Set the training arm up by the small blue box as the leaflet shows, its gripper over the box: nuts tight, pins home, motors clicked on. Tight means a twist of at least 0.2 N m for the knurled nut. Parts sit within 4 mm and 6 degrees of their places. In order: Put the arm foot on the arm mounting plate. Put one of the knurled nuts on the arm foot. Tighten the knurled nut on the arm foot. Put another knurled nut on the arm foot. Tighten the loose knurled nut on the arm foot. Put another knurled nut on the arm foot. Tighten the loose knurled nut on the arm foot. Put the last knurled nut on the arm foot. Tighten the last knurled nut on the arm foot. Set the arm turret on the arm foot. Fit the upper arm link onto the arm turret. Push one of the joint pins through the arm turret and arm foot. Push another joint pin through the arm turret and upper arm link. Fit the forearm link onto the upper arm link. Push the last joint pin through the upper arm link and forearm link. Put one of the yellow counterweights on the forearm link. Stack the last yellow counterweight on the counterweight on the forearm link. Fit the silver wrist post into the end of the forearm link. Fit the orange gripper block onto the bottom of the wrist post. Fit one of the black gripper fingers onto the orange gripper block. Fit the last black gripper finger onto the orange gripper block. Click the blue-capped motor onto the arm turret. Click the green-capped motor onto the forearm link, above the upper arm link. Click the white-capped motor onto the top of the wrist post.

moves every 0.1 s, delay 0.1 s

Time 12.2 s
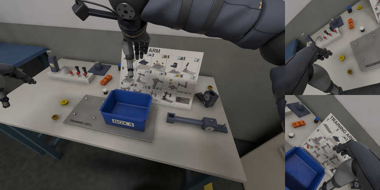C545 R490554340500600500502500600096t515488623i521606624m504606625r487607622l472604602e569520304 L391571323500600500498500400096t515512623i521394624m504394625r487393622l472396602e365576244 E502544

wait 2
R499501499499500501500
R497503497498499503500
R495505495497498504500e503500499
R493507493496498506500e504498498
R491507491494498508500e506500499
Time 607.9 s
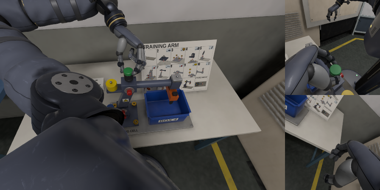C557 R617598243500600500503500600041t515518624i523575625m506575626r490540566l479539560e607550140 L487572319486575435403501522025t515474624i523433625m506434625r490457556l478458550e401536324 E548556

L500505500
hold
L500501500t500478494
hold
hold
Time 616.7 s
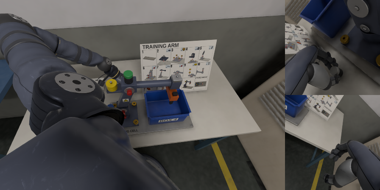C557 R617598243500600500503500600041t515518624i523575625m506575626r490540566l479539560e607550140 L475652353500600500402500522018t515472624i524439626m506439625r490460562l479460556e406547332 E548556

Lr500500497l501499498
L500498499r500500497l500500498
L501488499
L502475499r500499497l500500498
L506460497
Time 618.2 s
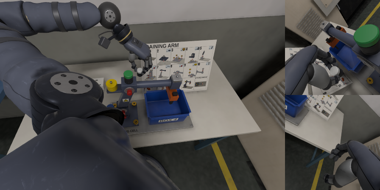C557 R617598243500600500503500600041t515518624i523575625m506575626r490540566l479539560e607550140 L500587340499600500402499522018t514472625i524440626m506440625r490457556l478458551e402539326 E548556

L538456480
L542460479
L544465477e567530545
L544477477500499501500e568520537
L540489478e562512526
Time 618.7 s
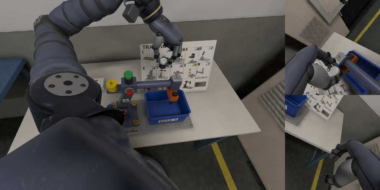C557 R617599243500600500503500600041t515518624i523575625m506575626r490540566l479539560e607550140 L522568328497600499402497522018t514472625i524440626m506440625r490457556l478458551e431555349 E548556

L529502484
L517510490499501500500
L506508496
L501503499t503481494
hold
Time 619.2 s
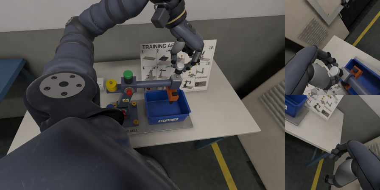C557 R617598243500600500503500600041t515518624i523575625m506575626r490540566l479539560e607550140 L532570324496600499403497523018t514472624i524440626m506440625r490457556l478458551e443557353 E548556

L500500499
L500501500
L501506500
L501510499499500500500
L501510499
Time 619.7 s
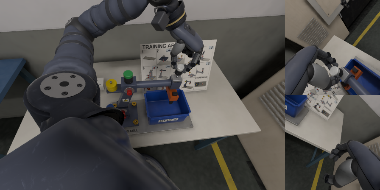C557 R617598243500600500503500600041t515518624i523575625m506575626r490540566l479539560e607550140 L532572323496600498403497523018t515472624i524439626m506440625r490457556l478458551e443558353 E548556

L500508500
L500507500
L500506500
L500503500500500501500
hold
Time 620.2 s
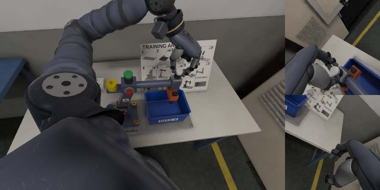C557 R617598243500600500503500600041t515518624i523575625m506575626r490540566l479539560e607550140 L532576323496600498403496523018t515472624i524439626m506440625r490457556l478458551e442559352 E548556

L500500500
hold
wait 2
Lt504472490i497516494m499511495r500501500
Lt505466486i496520492m499514493
L500502500t505465485m499515493
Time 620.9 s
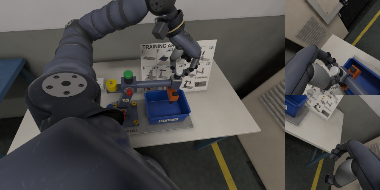C557 R617598243500600500503500600041t515518624i523575625m506575626r490540566l479539560e607550140 L532576323496600498403496523017t515472624i524439626m506440625r490457556l478458551e442559352 E548556

L499505500i496521491
L499507500r500499500
L499510500
L499512500
L498513500
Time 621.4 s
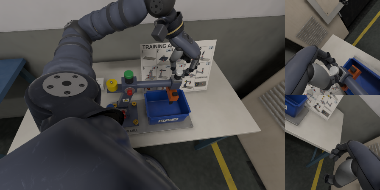C557 R617599243500600500503500600041t515518624i523575625m506575626r490540566l479539560e607550141 L532577324497600498403497522017t515471624i523439626m505440625r490457556l478458551e441560352 E548556

hold
Lt504467486i498521492m500517492
hold
hold
L497505500
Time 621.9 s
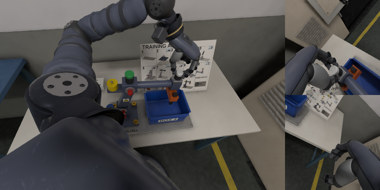C557 R617599243500600500503500600041t515518624i523575625m506575626r490540566l479539560e607550141 L532578324497600498403497522016t515470624i526439626m505440625r490457556l478458551e440560352 E548556

L497501500
L498497500
L499494500
L499492500
L500490500
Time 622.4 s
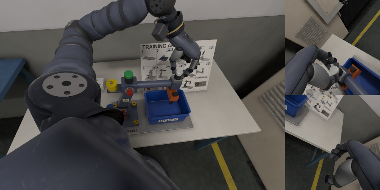C557 R617598243500600500503500600041t515518624i523575625m506575626r490540566l479539560e607550140 L532576323495600498403496523015t515470624i527440626m505440625r490457556l478458551e442560352 E548556

hold
hold
Li494518493
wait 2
L501502499
L501505499t503474491i495514495m500512494
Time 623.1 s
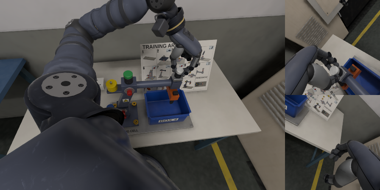C557 R617598243500600500503500600041t515518624i523575625m506575626r490540566l479539560e607550140 L532575323496600498403496523016t515471624i526440626m505440625r490457556l478458551e442559352 E548556

L501505500t501491498i498505499m500504499
Lt500501500i500499500m500499500
Lt500502500i501498500m500498500
Lt500502500i501497500m500496500
Lt500503500i501496500m500496500
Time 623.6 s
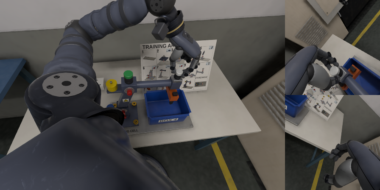C557 R617598243500600500503500600041t515518624i523575625m506575626r490540566l479539560e607550140 L532576323496600498403496523021t515474624i526438627m504438626r490457556l478458551e442560352 E548556

Lt500510500i499487499m501489500r500502503l500502503
Li498489499m501490500r500501503l500501503
Lt500504500r500502507l501502506
Li498498500m501497500r500501503l501501503
L499498500t500498500i499500500
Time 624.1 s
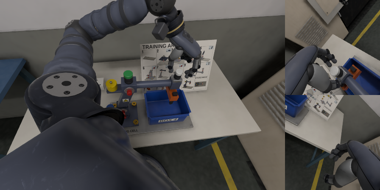C557 R617598243500600500503500600041t515518624i523575625m506575626r490540566l479539560e607550140 L532576323496600498403496523041t515482624i525426626m505426626r490459561l478460555e442560352 E548556

L499490500r500500502l500500502
L500480500t500499500r500500503
L500477499
L500479499r500500502l500500502
L500487500r500500502
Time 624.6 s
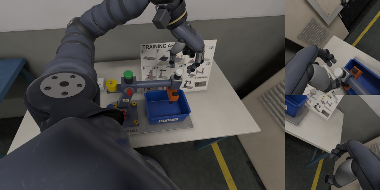C557 R617598243500600500503500600041t515518624i523575625m506575626r490540566l479539560e607550140 L532568323496600498403496523040t515481624i524426626m506426626r490459564l478460558e445557354 E548556

hold
Lr500501501l501501501
hold
L500498500t500504500i500497500m500496500
L499489500t500512500i500488500m500488500
L497478501t500520500i500480500m500480500
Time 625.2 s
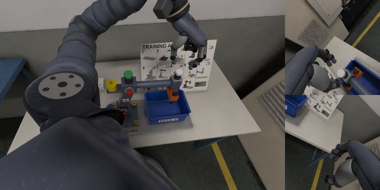C557 R617598243500600500503500600041t515518624i523575625m506575626r490540566l479539560e607550140 L532565323495600498403496523043t515482624i524424626m506424626r490460566l479461560e447556354 E548556

L488471507t501524500i500475500m500475500
L477469514t500521498m500479499
L468471519m500487499
L463473522i500495499
L464477521e472490492
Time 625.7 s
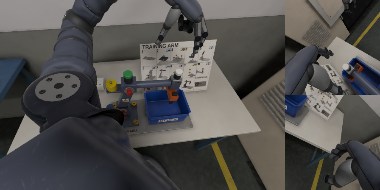C557 R617598243500600500503500600041t515518624i523575625m506575626r490540566l479539560e607550140 L521550330496600498403497523096t515511623i524397625m506394625r490460566l479461560e439551352 E548556

L469480518
L478485514
L486489510
L493495505
hold
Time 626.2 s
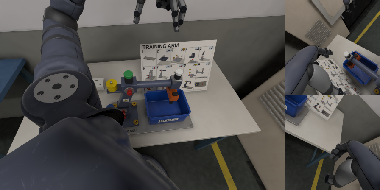C557 R617599243500600500503500600041t515518624i523575625m506575626r490540566l479539560e607550140 L507541338496600498403497523096t515512623i524394624m506394625r490460566l479461560e432548349 E548556

L500500500
hold
hold
hold
hold
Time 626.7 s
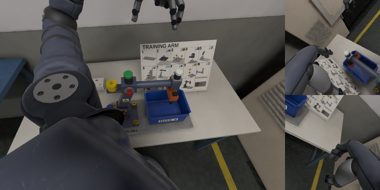C557 R617599243500600500503500600041t515518624i523575625m506575626r490540566l479539560e607550140 L507541338496600498403496523096t515512623i524394624m506394625r490460566l479461560e432548349 E548556

hold
hold
hold
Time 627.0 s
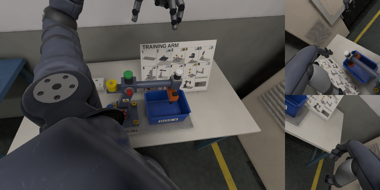C557 R617599243500600500503500600041t515518624i523575625m506575626r490540566l479539560e607550140 L507541338496600498403496523096t515512623i524394624m506394625r490460566l479461560e432548349 E548556

hold
hold
hold
hold
hold
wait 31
done
